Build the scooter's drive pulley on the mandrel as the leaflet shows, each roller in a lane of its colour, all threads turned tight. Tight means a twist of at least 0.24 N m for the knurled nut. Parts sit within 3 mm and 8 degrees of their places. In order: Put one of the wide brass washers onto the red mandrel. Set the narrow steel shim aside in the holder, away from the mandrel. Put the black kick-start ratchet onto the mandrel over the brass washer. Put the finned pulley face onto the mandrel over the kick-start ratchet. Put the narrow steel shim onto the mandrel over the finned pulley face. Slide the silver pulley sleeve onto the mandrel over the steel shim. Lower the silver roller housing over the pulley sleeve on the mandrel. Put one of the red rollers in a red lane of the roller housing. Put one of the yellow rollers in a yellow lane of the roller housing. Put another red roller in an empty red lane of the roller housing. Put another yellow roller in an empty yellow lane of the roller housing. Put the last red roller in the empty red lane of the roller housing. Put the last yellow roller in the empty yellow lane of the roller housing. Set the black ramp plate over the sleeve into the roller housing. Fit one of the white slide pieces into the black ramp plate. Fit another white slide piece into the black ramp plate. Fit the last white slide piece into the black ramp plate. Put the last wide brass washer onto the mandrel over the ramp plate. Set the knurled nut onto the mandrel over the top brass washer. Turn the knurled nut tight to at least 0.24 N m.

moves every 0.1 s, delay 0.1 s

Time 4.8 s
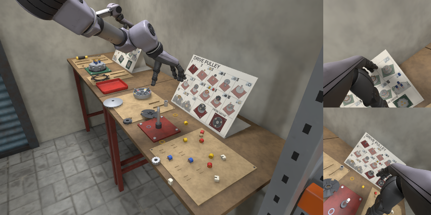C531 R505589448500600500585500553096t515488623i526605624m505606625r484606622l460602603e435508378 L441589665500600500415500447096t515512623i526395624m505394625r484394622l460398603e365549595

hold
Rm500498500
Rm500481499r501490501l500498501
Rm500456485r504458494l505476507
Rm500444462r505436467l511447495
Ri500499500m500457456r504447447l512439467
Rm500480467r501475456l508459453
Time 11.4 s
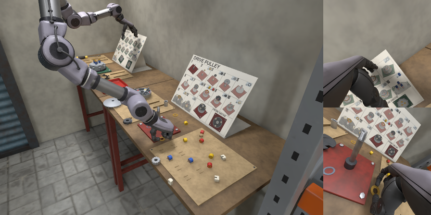C531 R502651428500600500593500536012t515526609i522562610m505544565r488542557l473539552e417552413 L441589665500600500415500447096t515512623i526395624m505394625r484394622l460398603e365549595

R500470500
R500459500
R500452500
R500453500
R500459502500499500500
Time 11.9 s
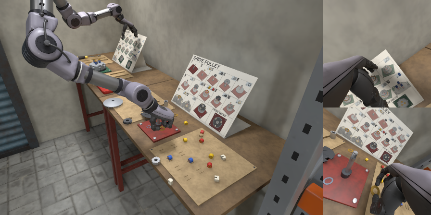C531 R502632428500600499593500536012t515526609i522562610m505544565r488542557l472539552e412541397 L441589665500600500415500447096t515512623i526395624m505394625r484394622l460398603e365549595

R499467507
R496481522501496500500
R494493537501492500500
R492503550501489501500
R492505552500488501500
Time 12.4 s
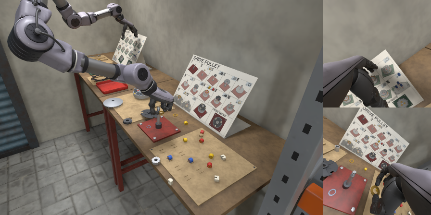C531 R500621436500600500591500542012t515526609i522562610m505544565r488542557l472539552e412538394 L441589665500600500415500447096t515512623i526395624m505394625r484394622l460398603e365549595

R493507542500491501500
R495507527500495500500
R498505511500498500500
R500502504
hold
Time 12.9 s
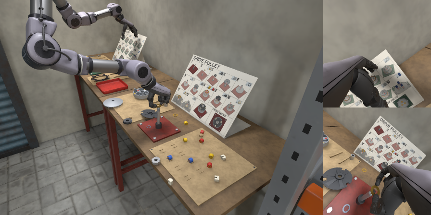C531 R498623454500600500585500553012t515526609i522562610m505544565r488542557l472539552e408549408 L441589665500600500415500447096t515512623i526395624m505394625r484394622l460398603e365549595

hold
R500503499
R501506498501500501500
R501509499
R501511500502501502500
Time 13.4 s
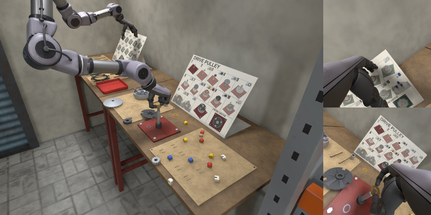C531 R498625454499600501585501553012t515526609i522562610m505544565r488542557l472539552e409550409 L441589665500600500415500447096t515512623i526395624m505394625r484394622l460398603e365549595

R500512500504501503500
R501511499505500505500
R501510498506500506500
R501511499507500507500
R501520499511500511500
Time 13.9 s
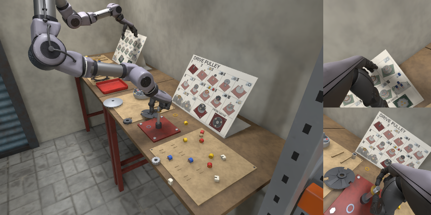C531 R498631454491599509585503553012t515526609i522562610m505544565r488542557l472539552e414550409 L441589665500600500415500447096t515512623i526395624m505394625r484394622l460398603e365549595

R501528498515500515500
R501531498515500514500
R501530499511500510500
R500524500506500505500
R500516501i500496498
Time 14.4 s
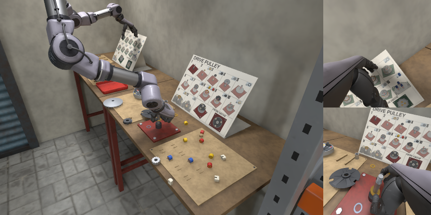C531 R498645454472592529584508554012t515526609i522562610m505544565r488542557l472539552e428551416 L441589665500600500415500447096t515512623i526395624m505394625r484394622l460398603e365549595

R499507500t501501500i500499500
Rt501500500i500501500
Rt500499500
Rt500498500i500502500
hold
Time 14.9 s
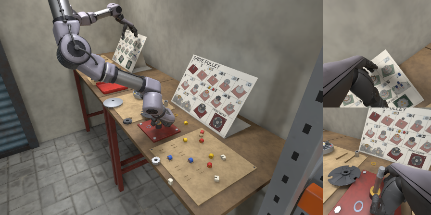C531 R498647455472591530584508554013t515526609i522562610m505544565r488542557l472539552e429552417 L441589665500600500415500447096t515512623i526395624m505394625r484394622l460398603e365549595

Rt500496500i500504501
Rt500496500i501509501m500499503r500499503l500499502
Rt500498499i501510500m500499505r500499505l500499504
Ri500505500m500500506r500499505l500499505
Rt500501500i500500499m500500506r500499505l500499505
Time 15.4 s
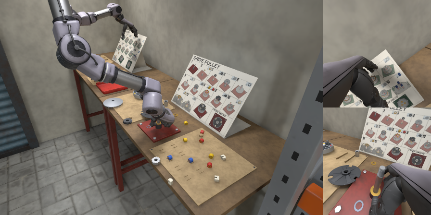C531 R498648454472591530584508554021t515521609i523570610m505544567r488541560l473538554e429552417 L441589665500600500415500447096t515512623i526395624m505394625r484394622l460398603e365549595

Rt500501500i500498500r500499504
Rm500500503
Rt500501500l500500501
Rr500500501
hold
R501495500
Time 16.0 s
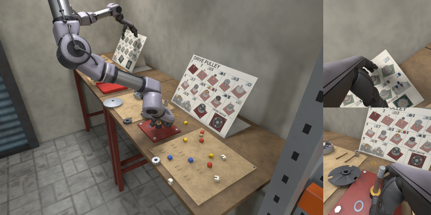C531 R498647455472591530584508554019t515523608i523570610m505544574r489540566l473538559e429552417 L441589665500600500415500447096t515512623i526395624m505394625r484394622l460398603e365549595

R501488500
R500477499
R499468500
R500461500
R500457501
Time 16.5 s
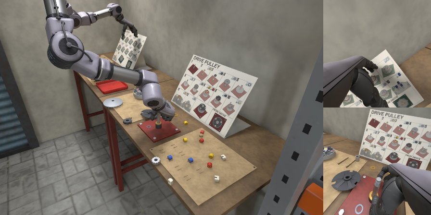C531 R498637454472591530584508554019t515523608i523570610m505544574r489540566l473538559e426549410 L441589665500600500415500447096t515512623i526395624m505394625r484394622l460398603e365549595

R500458500
R500463500
R500473500
R500483501
R500492501
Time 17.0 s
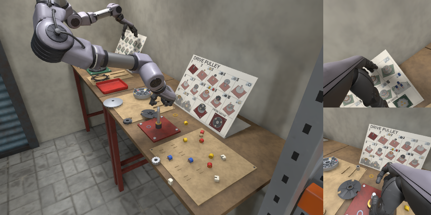C531 R498618455472591530584508554019t515523608i523570610m505544574r489540566l473538559e425538396 L441589665500600500415500447096t515512623i526395624m505394625r484394622l460398603e365549595

hold
hold
hold
B499500503
B496500514
B492499529
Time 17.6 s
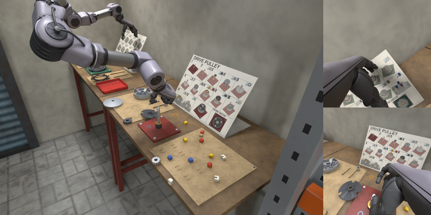C531 R498617455472591530583508555019t515523608i523570610m505544574r489540566l473538559e426537396 L440589665500600500415500447096t515512623i526395624m505394625r484394622l460398603e363549594

B487499544
B483498556
B480498567
B478497574
B478497578
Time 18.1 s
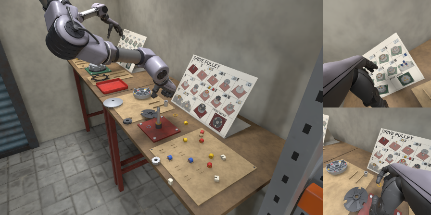C531 R498618474467591524572508569019t515523608i523570610m505544574r489540566l473538559e439537403 L402589670500600500427500432096t515512623i526395624m505394625r484394622l460398603e337549585

R499500499 B478497576
B479498573
B481498566
R500500500 B484498555
B487499543
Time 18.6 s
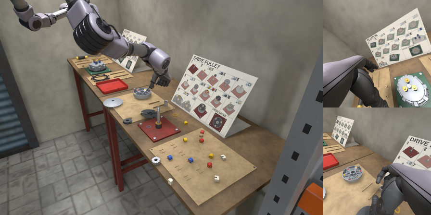C531 R491618500461591515552508585019t515523608i523570610m505544574r489540566l473538559e452537415 L348589665500600500447500415096t515512623i526395624m505394625r484394622l460398603e308549567

B492499529
B496500513
hold
hold
hold
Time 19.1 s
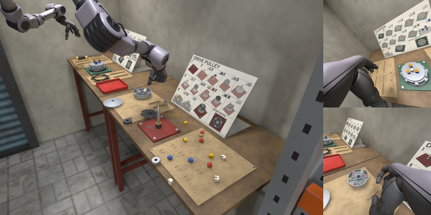C531 R488618506461591512546508589019t515523608i523570610m505544574r489540566l473538559e454537418 L334589661500600500453500412096t515512623i526395624m505394625r484394622l460398603e303549562

hold
hold
R500492500
R500485498500501500500
R500480490499505499500
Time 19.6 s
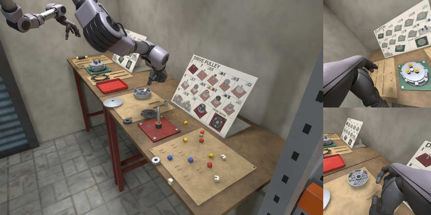C531 R488615506461591512546508588019t515523608i523570610m505544574r489540566l473538559e456535416 L335589661500600500453500412096t515512623i526395624m505394625r484394622l460398603e303549562

R499480480499511498500
R498485474499518497500
R497493473499523496500
R495498474498527496500
R495501473497531496500
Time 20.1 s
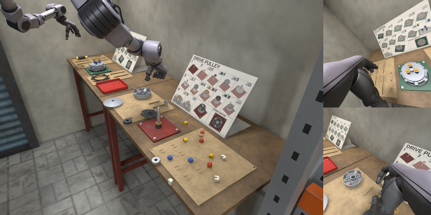C531 R488608497468593518565508576019t515523608i523570610m505544574r489540566l473538559e455524405 L335589661500600500453500412096t515512623i526395624m505394625r484394622l460398603e303549562

R496504469496537495500
R496507464494543495500
R496511461493547495500
R497513461492550496500
R496517463491550498500
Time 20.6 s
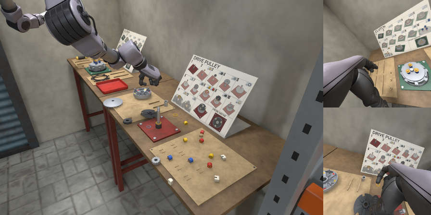C531 R486611479493597523599505510019t515523608i523570610m505544574r489540566l473538559e430531398 L335589661500600500453500412096t515512623i526395624m505394625r484394622l460398603e303549562

R497519465490550500500
R497523467490549502500
R498527468490551503500
R498533472490551505500
R498539477492547506500
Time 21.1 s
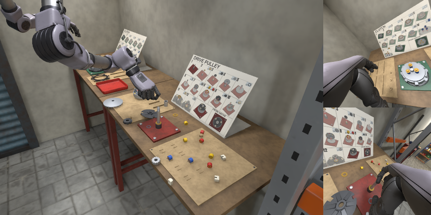C531 R485622461505600508571502430019t515523608i523570610m505544574r489540566l473538559e420548414 L335589661500600500453500412096t515512623i526395624m505394625r484394622l460398603e303549562

R498547484494535505500
R499550490496520504500
R499541496498508502500
R499526499
R499513500
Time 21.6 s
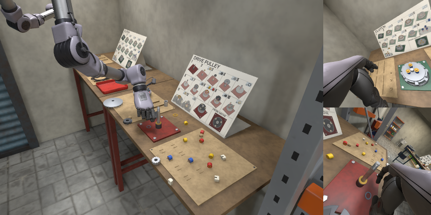C531 R485644454500600500535500406019t515523608i523570610m505544574r489540566l473538559e423556431 L335589661500600500453500412096t515512623i526395624m505394625r484394622l460398603e303549562

R499504500500500500500
hold
hold
R500506500
R500513500
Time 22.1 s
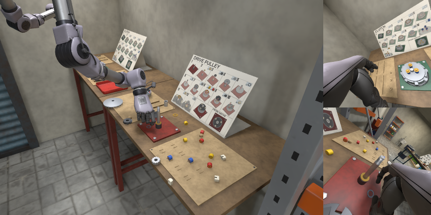C531 R485647454500600500535500406019t515523608i523570610m505544574r489540566l473538559e423556432 L335589661500600500453500412096t515512623i526395624m505394625r484394622l460398603e303549562

R500515500500501501500
R500513500
R500510500500500500500
R499508500
hold
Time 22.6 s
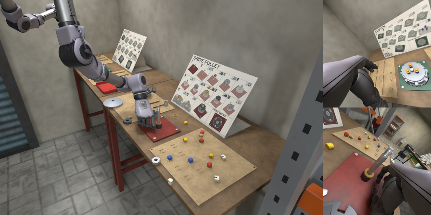C531 R484653454499600500535500406019t515523608i523570610m505544574r489540566l473538559e423558436 L335589661500600500453500412096t515512623i526395624m505394625r484394622l460398603e303549562

R501501500
Rt500501500i500498500
Rt500504500i499495500
hold
Rt500504500i499495500
Ri499495500
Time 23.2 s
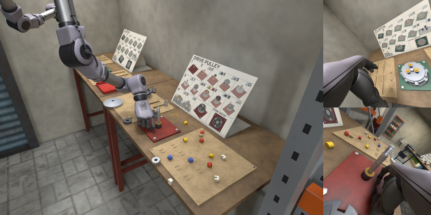C531 R485653454500600500535500406014t515526608i523566609m505544574r489540566l473538559e423558437 L335589661500600500453500412096t515512623i526395624m505394625r484394622l460398603e303549562

Ri499495500
Rt500502500i499495500
Rt500503500i499495500
Rt500504500i500495500
Rt500500499i500499499
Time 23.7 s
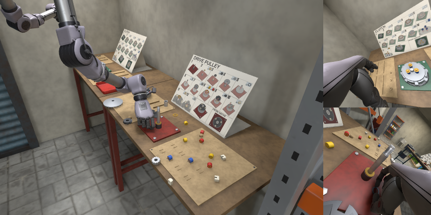C531 R485653454500600500535500406008t515529609i522559610m505544574r489540566l473538559e423558436 L335589661500600500453500412096t515512623i526395624m505394625r484394622l460398603e303549562

Rt501503498i500497497m500500498r500500498l500500499
Rt501504498i500496497m500500497r500500497l500500497
Rt501506498i500495498m500500497
R500498500m500500497r500500497
R500496500m500500497r500500497l500500498
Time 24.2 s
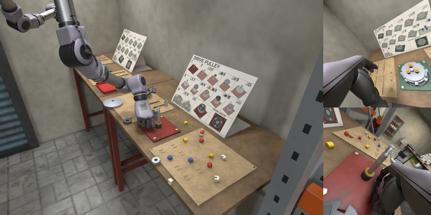C531 R485653454500600500535500406008t515529608i522559610m505544571r489540563l473538557e423558436 L335589661500600500453500412096t515512623i526395624m505394625r484394622l460398603e303549562

R500494500m500500497l500500498
R500492499m500500497r500500497l500500498
R500490499m500500497l500501498
R500491500
R500494501m500501498r500501498l500501498
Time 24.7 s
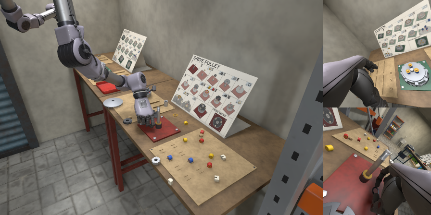C531 R485649454500600500535500406008t515529608i522559610m505544566r489540559l473538554e423557433 L335589661500600500453500412096t515512623i526395624m505394625r484394622l460398603e303549562

hold
hold
hold
R500493500
R500484500
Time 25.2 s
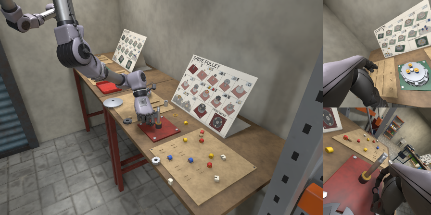C531 R485647455500600500535500406009t515529608i522559610m505545565r488541557l473539552e423557432 L335589661500600500453500412096t515512623i526395624m505394625r484394622l460398603e303549562

R500471499
R501461500
R500456500
R501453500
R501457500
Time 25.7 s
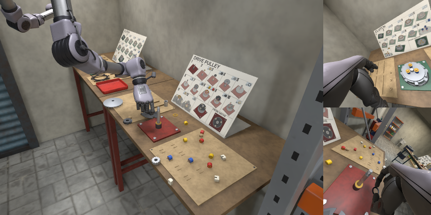C531 R485628454500600500535500406009t515529608i522559610m505545565r488541557l473539552e426551420 L335589661500600500453500412096t515512623i526395624m505394625r484394622l460398603e303549562

R503465501
R514482507500497501500
R527501513500491501500
R540514520500482500500
R545521523500473499500
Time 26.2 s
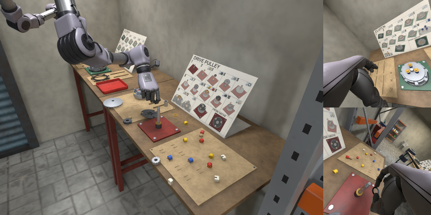C531 R494621459499600500546500411009t515529608i522559610m505545565r488541557l473539552e434549420 L335589661500600500453500412096t515512623i526395624m505394625r484394622l460398603e303549562

R547525524501468499500
R545528522501467499500
R543533521501467499500
R539539520501467499500
R530544515501473499500
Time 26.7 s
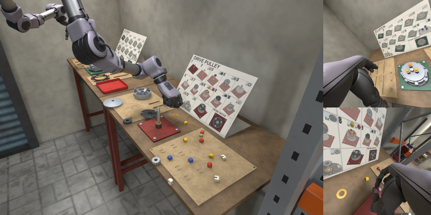C531 R517637470499600500587501450009t515529608i522559610m505545565r488541557l473539552e439553434 L335589661500600500453500412096t515512623i526395624m505394625r484394622l460398603e303549562

R519544509501481499500
R509537505500489499500
R501524503
R499512501
R499505500501500500500
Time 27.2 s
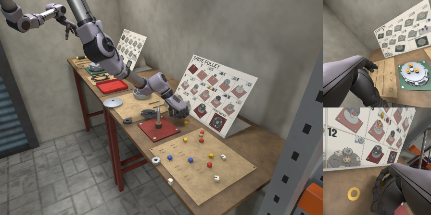C531 R523653472500600500594500467009t515529608i522559610m505545565r488541557l473539552e442556448 L335589661500600500453500412096t515512623i526395624m505394625r484394622l460398603e303549562

hold
hold
R500503500
R500506500
R500507500
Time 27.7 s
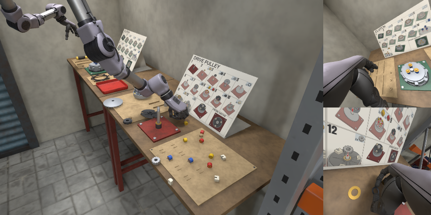C531 R523654472500600501594501467009t515529608i522559610m505545565r488541557l473539552e442556449 L335589661500600500453500412096t515512623i526395624m505394625r484394622l460398603e303549562

R500505500t501504499i500496498r500501500l500501500
R500503500t500501499i500499499
R500501500t500499500i500501500r500499500l500499500
Rr500499500l500499500
Rt500498500i500502500
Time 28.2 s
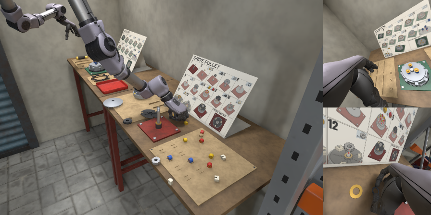C531 R522656472499600501594501467009t515528608i522559610m505545565r488541557l473538552e442556451 L335589661500600500453500412096t515512623i526395624m505394625r484394622l460398603e303549562

Rt500497500i500506500m500499503r500500503l500500502
Rt500495500i501508500m500499505r500499505l500499505
Rt500497500m500500506r500499506
Rt500499500m500500506r500499505l500500504
Rt500501500r500500504l500500503
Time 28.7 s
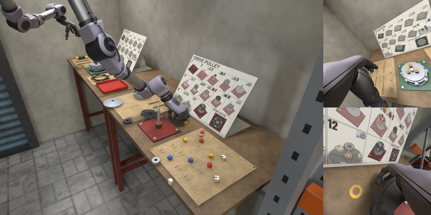C531 R522655472500600501594501467017t515524608i523567610m505544571r489540563l473538557e442556451 L335589661500600500453500412096t515512623i526395624m505394625r484394622l460398603e303549562

Rm500499503
R500497500t500501500
R500494500
R500489500
R500486500
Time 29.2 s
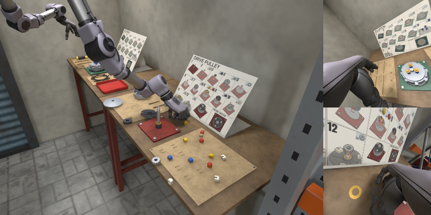C531 R523654472500600501594501466016t515525608i523568610m505543574r489540566l473538559e442556449 L335589661500600500453500412096t515512623i526395624m505394625r484394622l460398603e303549562

R500485500
R500488499
R500492500
hold
hold
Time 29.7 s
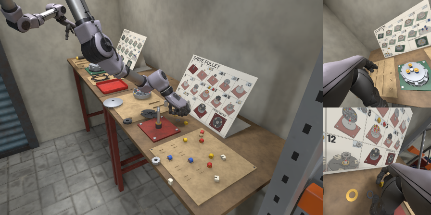C531 R522648472499600501594501466016t515525608i523568610m505543574r489540566l473538559e441555443 L335589661500600500453500412096t515512623i526395624m505394625r484394622l460398603e303549562

hold
R501492500t500496500i500504500
R501483500t500493501i501507499
R501471500t500492501i501508499
R497464500t500495500i500505500
R486465499
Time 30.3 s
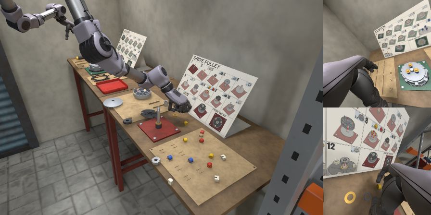C531 R523639472500600501594501466026t515518609i523575609m505543574r489540566l473538559e442552434 L335589661500600500453500412096t515512623i526395624m505394625r484394622l460398603e303549562

R472472497501500500500
R455482495503499500500
R443489493505498500500
R437496492506498500500
R435501493507498499500
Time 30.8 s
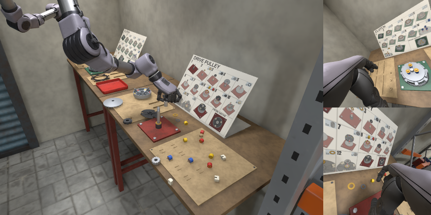C531 R503628471501600505595501468028t515517608i524576610m505543574r489540566l473538559e429547415 L335589661500600500453500412096t515512623i526395624m505394625r484394622l460398603e303549562

R435506493507498499500
R435510493506497500500
R438515493506497500500
R440520494506498500500
R451528495505499500500
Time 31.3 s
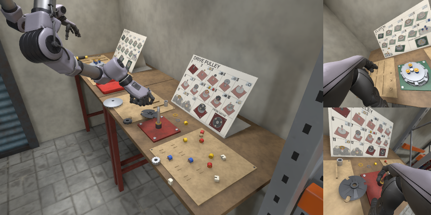C531 R470632468502599516596503472028t515517608i524576610m505543574r489540566l473538559e400544410 L335589661500600500453500412096t515512623i526395624m505394625r484394622l460398603e303549562

R465533497504499500500
R481530498
R493522499
R501512500
hold
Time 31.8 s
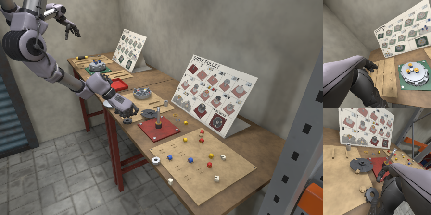C531 R458645467502598520596503473028t515517608i524576610m505543574r489540566l473538559e394547415 L335589661500600500453500412096t515512623i526395624m505394625r484394622l460398603e303549562

hold
hold
R500506499500499500500
R500513499
R500515499
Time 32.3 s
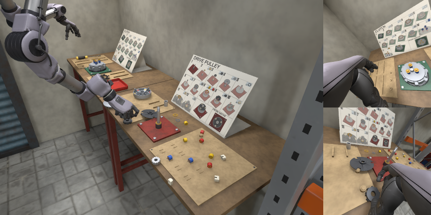C531 R458647467502598521596504474028t515517608i524576610m505543574r489540566l473538559e395547415 L335589661500600500453500412096t515512623i526395624m505394625r484394622l460398603e303549562

R500513500
R500510500
R500508500
hold
hold
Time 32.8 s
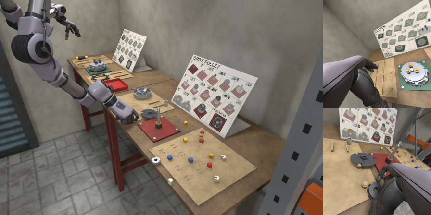C531 R458653467502598520597504474028t515517608i524576610m505543574r489540566l473538559e397549418 L335589661500600500453500412096t515512623i526395624m505394625r484394622l460398603e303549562

hold
Rt500505500i499496500
Rt500507500i499495500
Ri499495500
Rt500499500
R500501500t501502499i500496498m500500499
